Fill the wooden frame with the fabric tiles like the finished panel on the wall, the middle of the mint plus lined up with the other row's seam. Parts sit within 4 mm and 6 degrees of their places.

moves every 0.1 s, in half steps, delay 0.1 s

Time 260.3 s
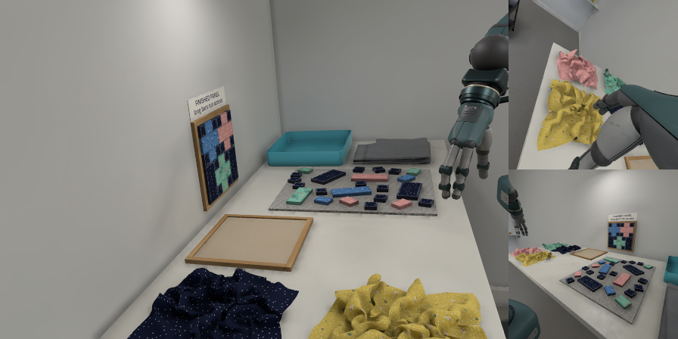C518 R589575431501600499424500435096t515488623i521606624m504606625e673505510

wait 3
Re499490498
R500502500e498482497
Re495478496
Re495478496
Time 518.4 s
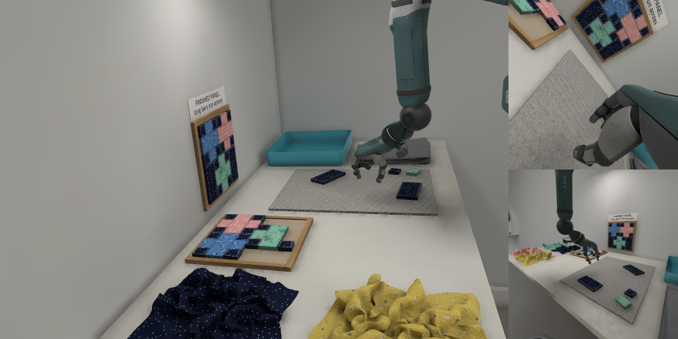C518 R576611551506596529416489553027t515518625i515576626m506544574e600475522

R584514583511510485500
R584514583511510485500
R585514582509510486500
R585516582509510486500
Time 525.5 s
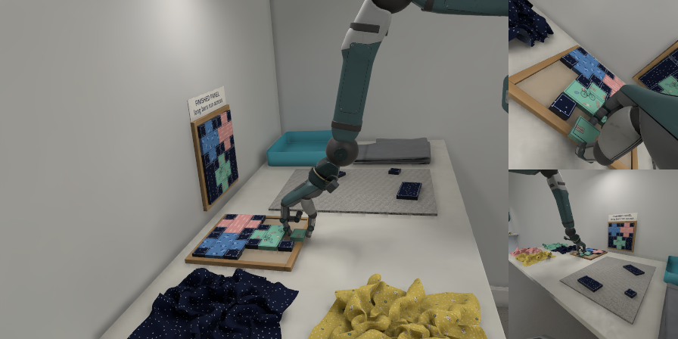C518 R515624496497600494406500535019t515522624i515568625m506544573e571488485

R492496488
R494500487
hold
R499502496500500500500t500502500i501498500m500500499
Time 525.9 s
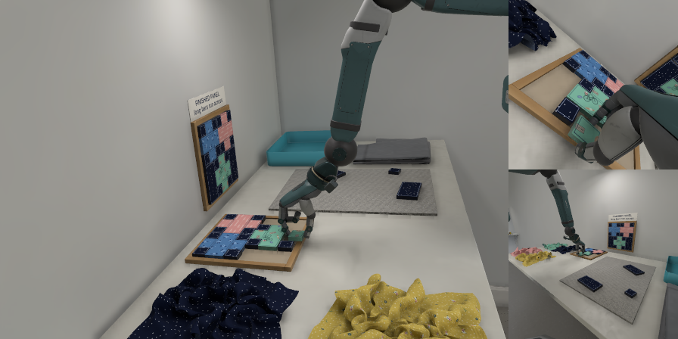C518 R514623494497600494406500534019t515522624i515568625m506544573e570488484

R500502500t500501500i500499500
Rt500499500i500501500m500500501
Rt500497500i500503500m500500501
Rt500495500i500505500
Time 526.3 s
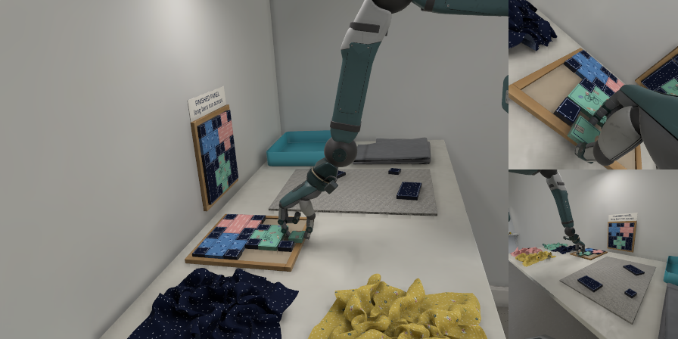C518 R514624494497600494406500534021t515521624i515570626m506544573e570488484

Ri500505500
Rt501499500i500504500
Rm500500501
Rt500501500
hold
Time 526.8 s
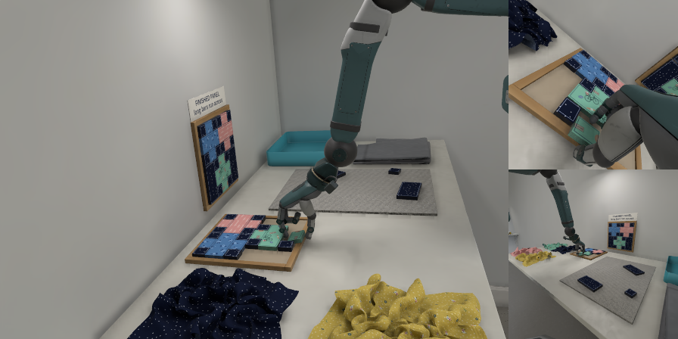C518 R514624494497600494406500534026t515518624i515575626m506544574e570488484

hold
R502498499501500507500
R503496497503500516500
R506494498507500523500
R507492499508500527500
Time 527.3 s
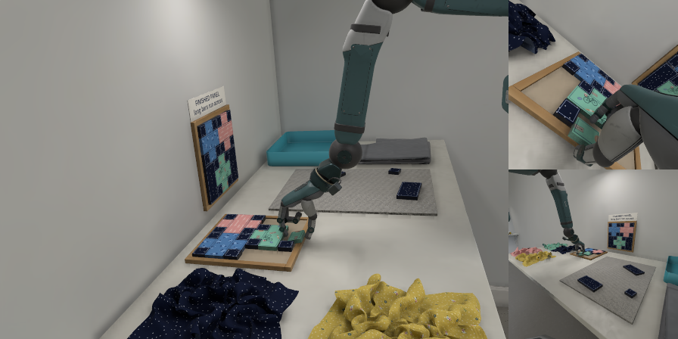C518 R514623494488599496406490534026t515518624i515575626m506544574e570489484

R507492499507500529500
R504494499507500526500
R497498500
R489498502502500506500
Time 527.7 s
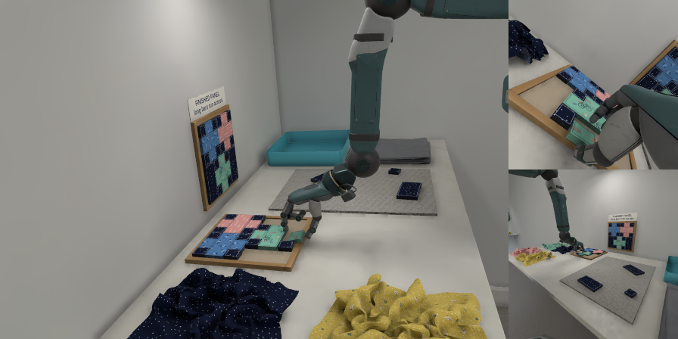C518 R514621494472596500409473533026t515518624i515575626m506544574e569492484

R486500505
R486500505
R488500505
R490500504
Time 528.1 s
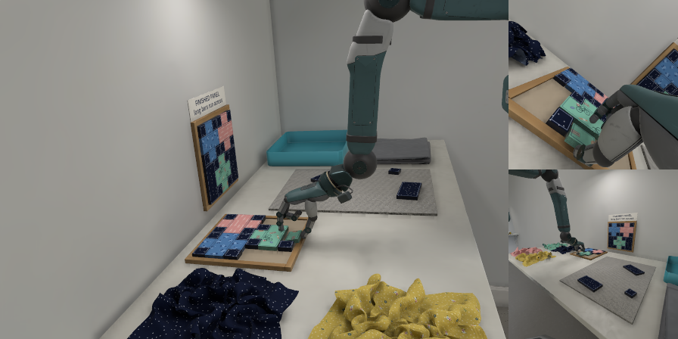C518 R511621495471596501410472533026t515518624i515575626m506544574e569493484

R490500504
R490500504
R496500501
R502498499
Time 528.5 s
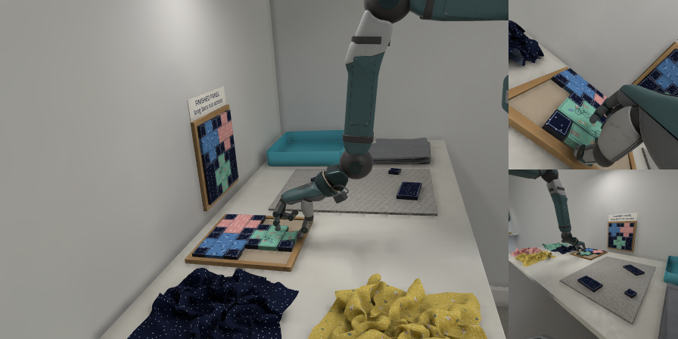C518 R509621495471596501410472533026t515518624i515575626m506544574e569493484

R504498499
hold
hold
hold
R504490499
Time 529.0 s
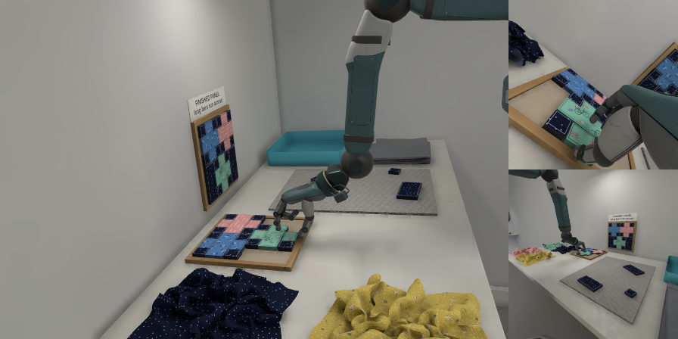C518 R510621495471596501410472533026t515518624i515575626m506544574e569493484

R510482499
R518480511502502499500
R527482527505502496500t500499500i500501500
R544488550508506493500
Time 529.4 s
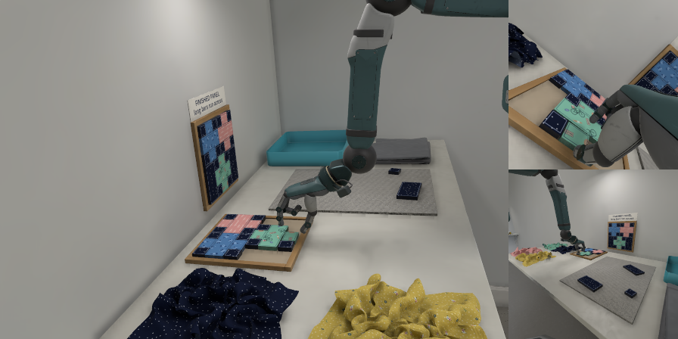C518 R513618497472596502410473533026t515518624i515576626m506544574e571489486

R560492565509508492500
R569496575509510489500
R574498581511510488500
R574500584511510488500
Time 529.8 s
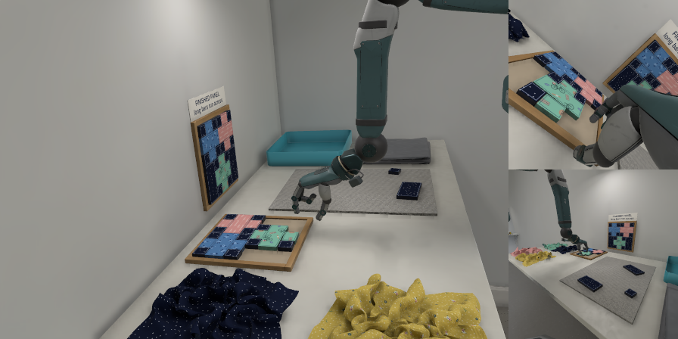C518 R527617512479597510410477537027t515517624i515576626m506544574e575484495

R575500586511510488500
R577500587511510488500
R578500586511510488500
R578500586511510488500
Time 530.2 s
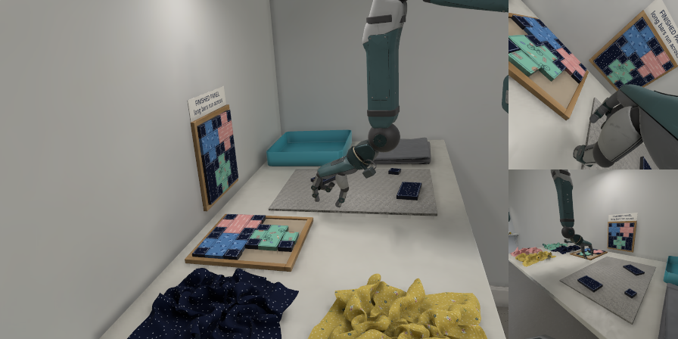C518 R543617529488598519411481542027t515517624i515576626m506544574e582482507

R577500584509510486500
R578500586509510486500
R577500587509510486500
R577500587511510488500
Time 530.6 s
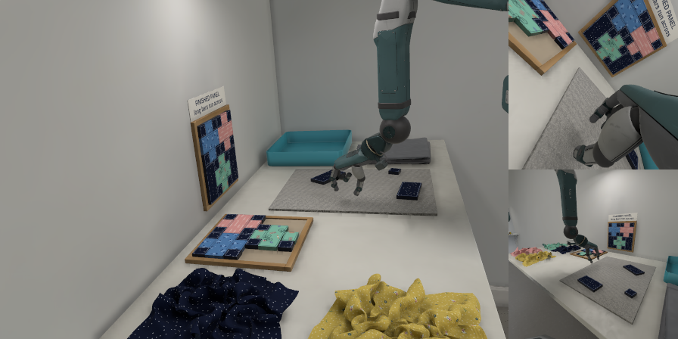C518 R558617547499597526413486548027t515517624i515576626m506544574e591481517

R578500586511510488500
R578500586509510486500
R578500586509508486500
R578500586509508486500
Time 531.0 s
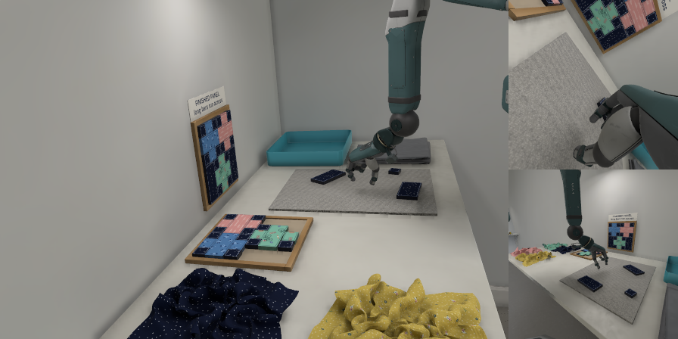C518 R574617564510594532415491553027t515517624i515576626m506544574e602481527

R578500586509508486500
R578502586509508486500
R580504584509506486500
R576506580509506486500
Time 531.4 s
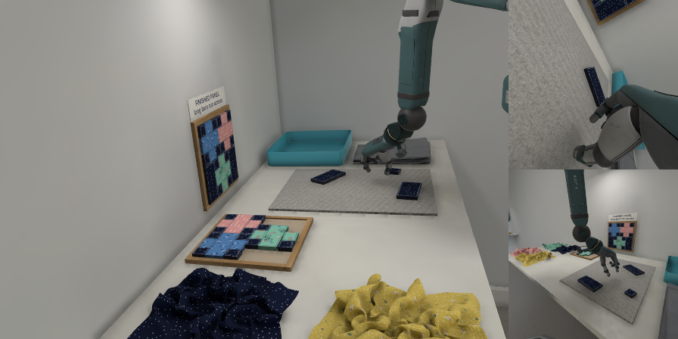C518 R590617582520591537418495557027t515517624i515576626m506544574e613483534

R572506575508506488500
R560506565506504489500
R549508553505502490500
R536506538505502493500
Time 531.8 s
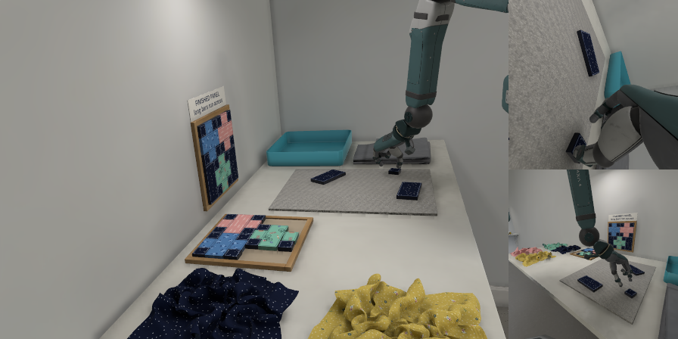C518 R603619595529587541419499559027t515517624i515576626m506544574e621486539

R524504524
R513500512
hold
R500500500500500500500
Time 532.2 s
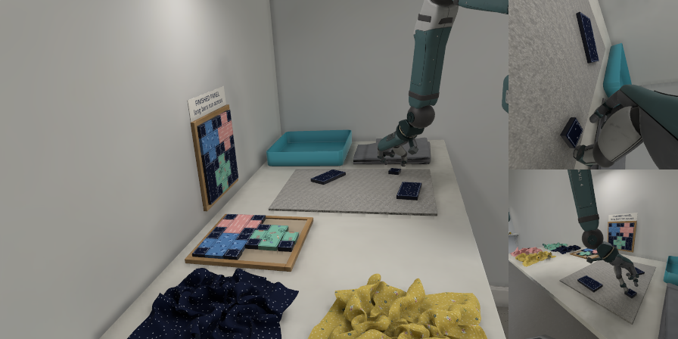C518 R606619599530586541420500560027t515517624i515576626m506544574e623487540

hold
R500502500
R502506499
R502514499
R500522497
R499526498
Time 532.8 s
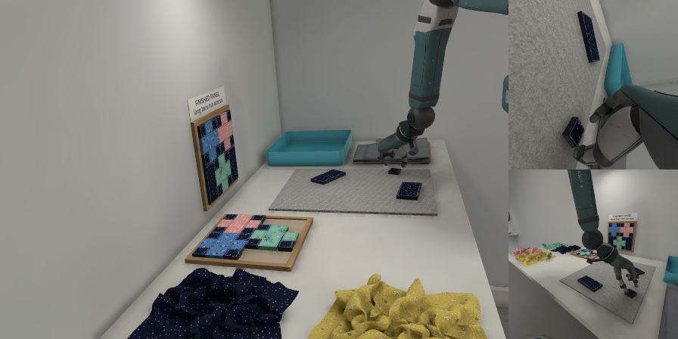C518 R606621599530586541420500560027t515517624i515576626m506544574e623489541

R500520500
R500514500
hold
hold
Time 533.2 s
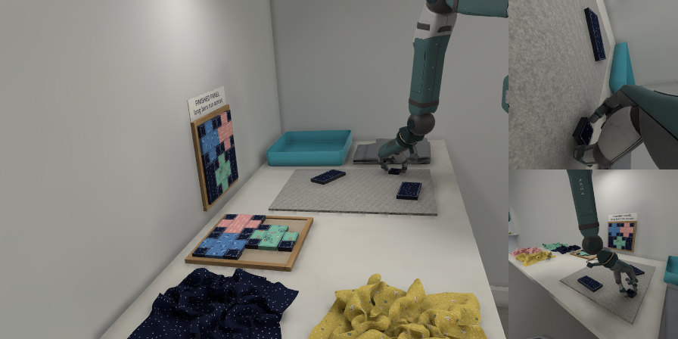C518 R606625598530586541420500560027t515517624i515576626m506544574e622492542

Rt500505500i500494500
hold
Rt500505500i500494500
Rt500504500i500494500
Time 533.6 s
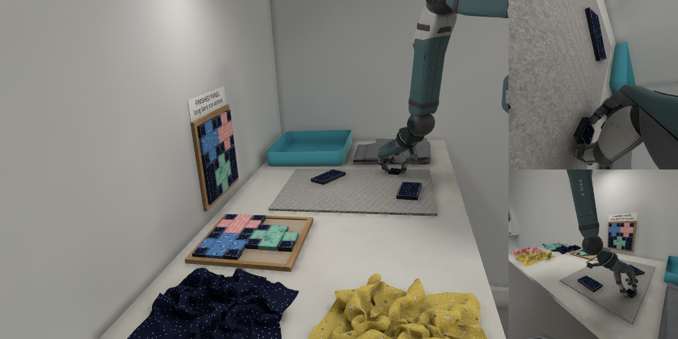C518 R606625598530586541420500560021t515521624i515571626m506544574e622492542

Rt500504500i500494500
Rt500501500i500497499
Rm500500499
R500490500
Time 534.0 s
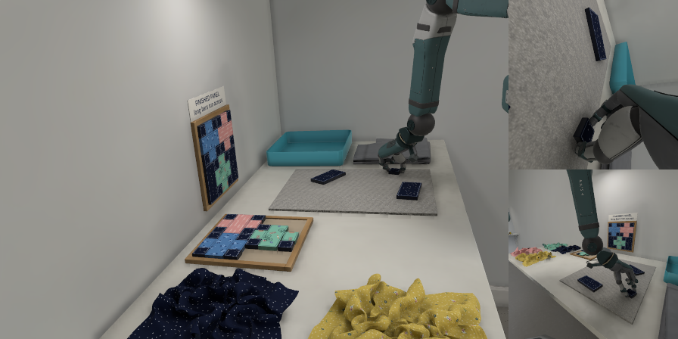C518 R606625598530586541420500560019t515522625i515569626m506544574e622492542

R499478498m500500498
R491464489497498500500
R479458476496496501500
R459464456494496505500
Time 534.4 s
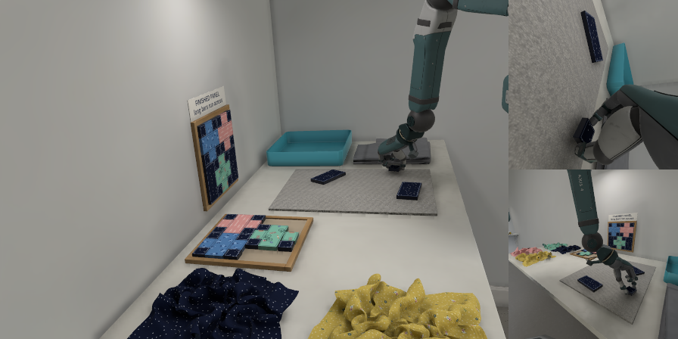C518 R605620597530586541419500559020t515522625i515569625m506544572e622486539

R441478440492494507500
R428490427490492506500
R424496423488490508500
R423498421488492508500
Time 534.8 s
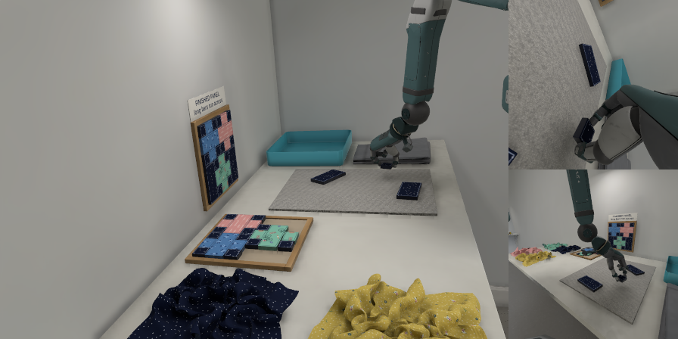C518 R592616584524590537416500555020t515522625i515569625m506544572e613480534

R421498420488492508500
R421498420487490506500
R421498420487490506500
R421498420487492506500
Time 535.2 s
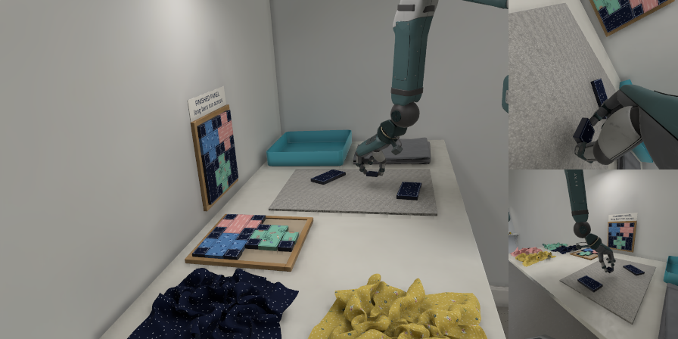C518 R577615568518594530413500549020t515522625i515569625m506544572e603478526

R421498420488492508500
R420498418488492508500
R420498418487492506500
R421498420487492506500
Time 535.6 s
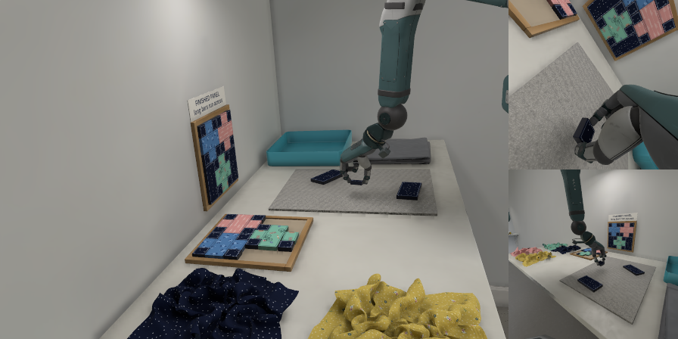C518 R561615551511597523410500544020t515522625i515569625m506544572e593477517

R421498420487492506500
R422498417487494506500
R422498417487494506500
R420498418487494506500
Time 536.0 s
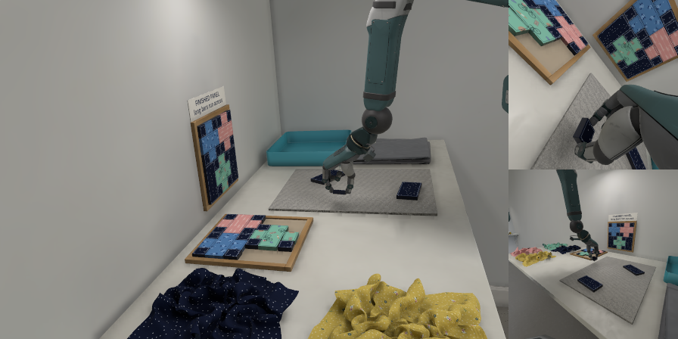C518 R545615535506599514408500539020t515522625i515569625m506544572e585476506

R421498420487496506500
R423498419487496506500
R424500420487496506500
R432510429488498505500
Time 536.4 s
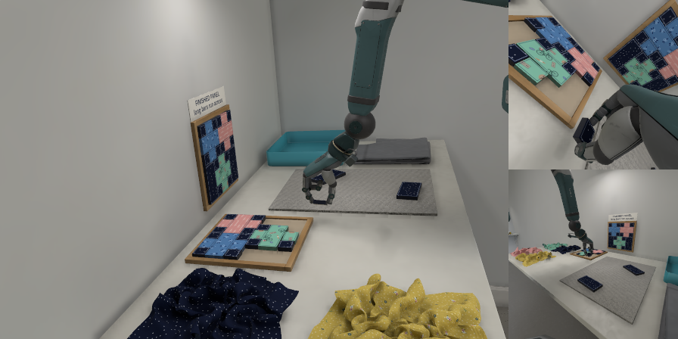C518 R529614519502600506407500536020t515522625i515569625m506544572e579478496

R444520440490498504500
R464530462
R484536479
R494532487498500501500
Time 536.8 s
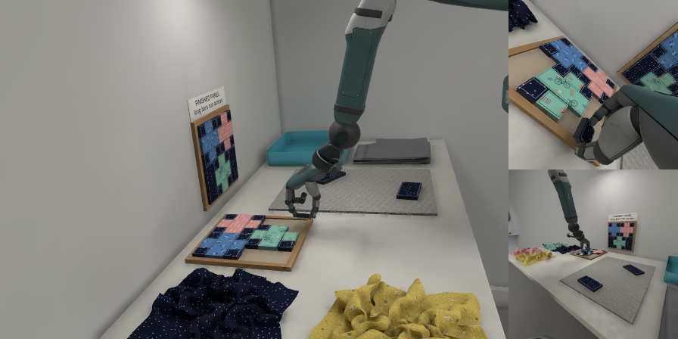C518 R519619508500600500406500535020t515522625i515569625m506544572e574484491

R495522488498500501500
R496516490498500501500
R496510493
hold
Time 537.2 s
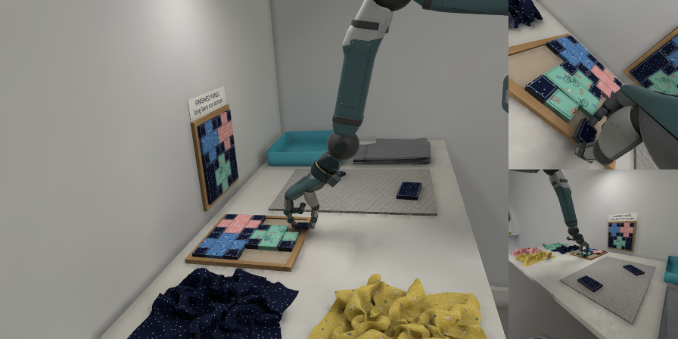C518 R518624506500600499406500535019t515522625i515569625m506544572e573488491

hold
hold
R498496494
R494494490497502500500
R492496488
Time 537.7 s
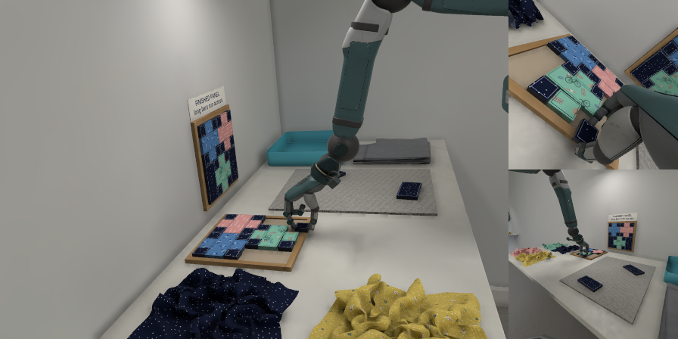C518 R518624505499600499406500535019t515522625i515569625m506544572e572487490

R494500490498500501500
R498502491
R499504496i500499500
Rt500501500
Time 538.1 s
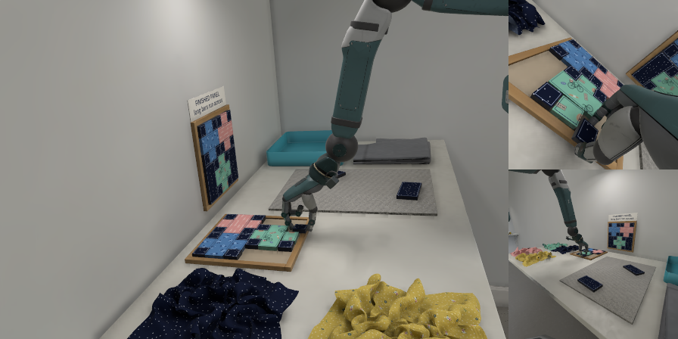C518 R516624503499600497406500535019t515522625i515569625m506544572e572488489

Rt500499500i500501500
Rt500496500i500503500
Rt500495500i500505500
Rt500497500i500505500
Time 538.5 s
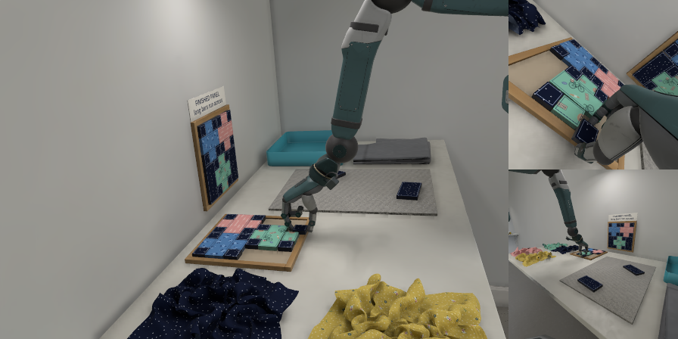C518 R516624503499600497406500535023t515519625i515571625m506544572e572488489

Rm500500501
Rm500500502
Rt500501500
hold
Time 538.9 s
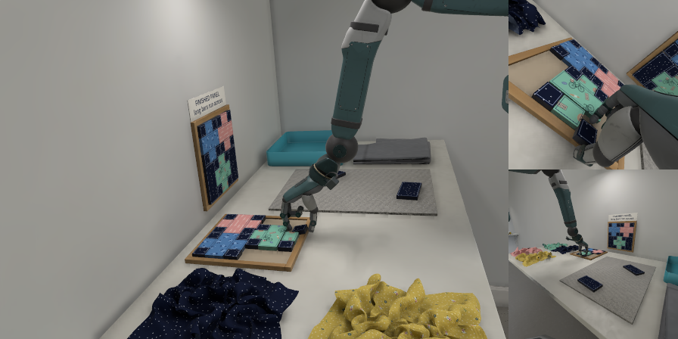C518 R516624503499600497406500535027t515517625i515575625m506544573e572488489

R500498500
R503496500501500507500
R504496499505500514500
R507494499507500523500
